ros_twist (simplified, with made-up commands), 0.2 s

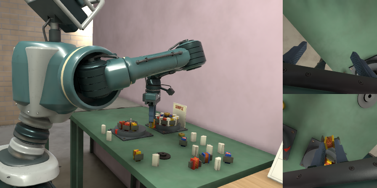R 448 -65 932, 1 -1 -100, -85 -52 -1, 23. L 417 369 951, 0 0 -100, 56 -83 0, 110. Base. Camera -286 -784 1206, 67 73 -16, 74 -67 5

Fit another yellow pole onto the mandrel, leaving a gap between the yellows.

right_twist: {linear: {x: 0.044, y: 0.143, z: 0.046}, angular: {x: 0.05, y: -0.01, z: -1.34}}
right_gripper: {position: 0.000}
left_twist: {linear: {x: 0.000, y: 0.000, z: 0.000}, angular: {x: 0.00, y: 0.00, z: 0.00}}
left_gripper: {position: 0.110}
cmd_vel: {linear: {x: 0.000, y: 0.000}, angular: {z: 0.00}}
